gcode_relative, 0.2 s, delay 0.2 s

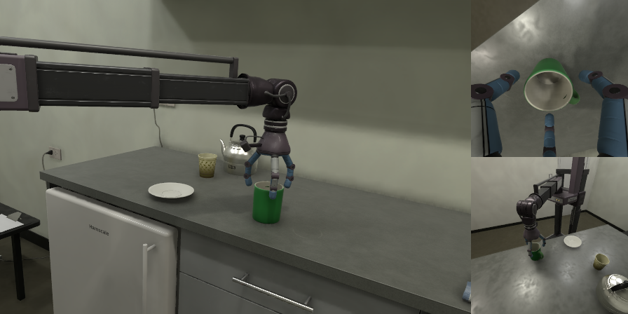R 711 495 95, 0 0 -100, -20 98 0, 105, tips 0 -61 147, 52 30 147, -52 30 147. Camera 754 -392 387, -15 96 -24, 98 17 7

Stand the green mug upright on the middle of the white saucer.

G91 G1 X0.0 Y0.0 Z0.0 A0.0 B0.0 C0.0 S105.7
